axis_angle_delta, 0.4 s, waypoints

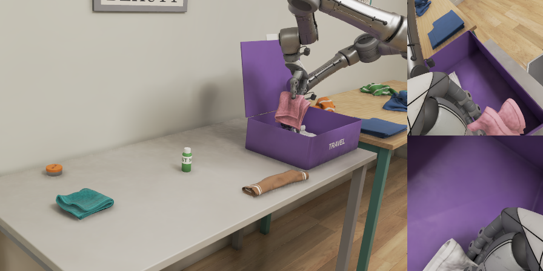R 674 -57 32, -6 -52 -85, 0 85 -52, 6, tips 17 40 134, 25 62 136, 7 62 135, -11 58 132. L 549 190 272, -6 30 -95, 0 95 30, 7, tips 17 -42 132, 25 -64 135, 7 -66 135, -12 -62 132. Base. Camera -442 1720 667, 66 -68 -31, -70 -71 7

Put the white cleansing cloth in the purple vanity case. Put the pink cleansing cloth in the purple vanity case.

right position: 0.0 0.4 0.2; rotation: 1.00 0.09 0.00 1.1; gripper: 1.4; thumb: 0.0 -0.4 0.1; index: 0.0 0.3 0.0; middle: 0.0 0.2 0.0; ring: 0.0 0.8 -0.1
left position: 0.0 0.0 0.0; rotation: 0.47 0.26 -0.85 0.1; gripper: 0.0; thumb: 0.1 -1.5 -0.6; index: -0.1 1.1 -0.4; middle: 0.0 0.6 -0.3; ring: 0.0 0.2 0.0
base: 0.0 0.0 0.0
